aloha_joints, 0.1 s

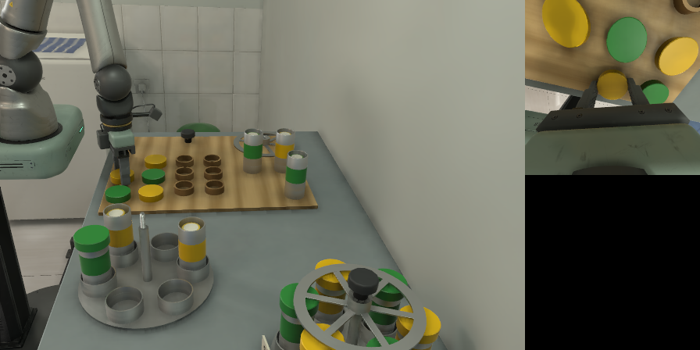R joints 8 20 -27 144 26 21 -79, 292 -165 877, 0 0 -100, 35 -94 0, 54. Torso joints 529. Base. Camera 469 -1188 1414, 14 87 -47, 99 -13 5
[0.140, 0.345, -0.474, 2.511, 0.453, 0.360, -1.376, 0.49, 0.529, 0.000, 0.000, 0.000]

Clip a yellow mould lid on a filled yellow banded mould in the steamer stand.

[0.107, 0.299, -0.541, 2.484, 0.377, 0.427, -1.332, 0.40, 0.529, 0.000, 0.000, 0.000]
